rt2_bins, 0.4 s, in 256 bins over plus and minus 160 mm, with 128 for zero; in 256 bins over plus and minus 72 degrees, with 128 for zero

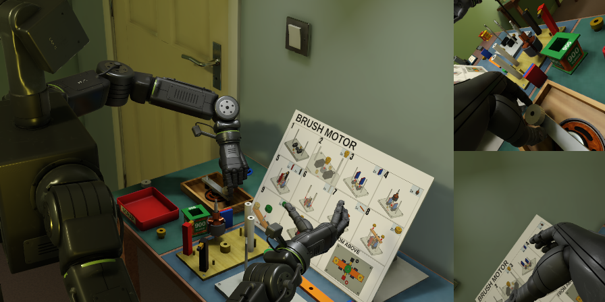R 505 -220 250, 43 89 16, 90 -43 1, 81, tips 13 -10 103, 18 89 104, 3 90 105, -11 90 102, -24 88 86. L 538 208 56, 0 0 -100, 24 97 -1, 22, tips 12 -15 104, 12 -63 106, 6 -36 62, -8 -33 55, -18 -33 50. Base. Camera -99 -1059 884, 40 80 -45, 90 -45 0

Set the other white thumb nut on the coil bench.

0 128 128 128 128 128 128 0 128 128 128 128 128 128 128 128 128 128 128 128 128 128 128 127 128 128 128 128 130 219 128 122 128 128 135 128 128 128 128 128 128 128 128 128 128 128 128 128
